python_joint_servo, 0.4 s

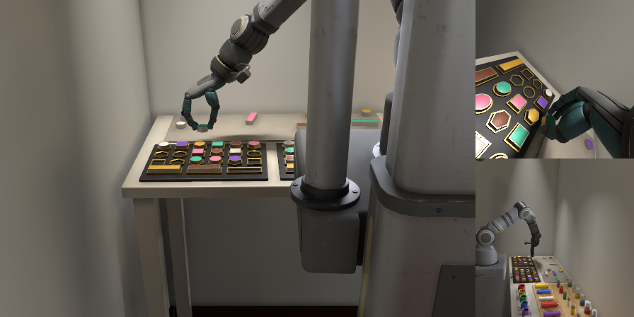R joints -10 48 38 99 11 19 -67, 367 380 55, 0 0 -100, -1 100 0, 19, tips 13 22 104, 18 54 105, 3 54 105. Torso joints 501. Base. Camera -618 224 430, 91 7 -42, 7 -100 -2
arm.servo_j([-0.176, 0.839, 0.664, 1.731, 0.184, 0.326, -1.177])
arm.gripper.move(0.019)
arm.move_thumb(0.013, 0.022, 0.104)
arm.move_index(0.018, 0.054, 0.105)
arm.move_middle(0.003, 0.054, 0.105)
torso.move(0.501)
base.move(0.000, 0.000, 0.000)

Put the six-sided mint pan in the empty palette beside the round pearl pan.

arm.servo_j([-0.473, 0.872, 0.584, 1.632, 0.175, 0.287, -1.027])
arm.gripper.move(0.004)
arm.move_thumb(0.013, 0.029, 0.103)
arm.move_index(0.018, 0.050, 0.104)
arm.move_middle(0.003, 0.052, 0.105)
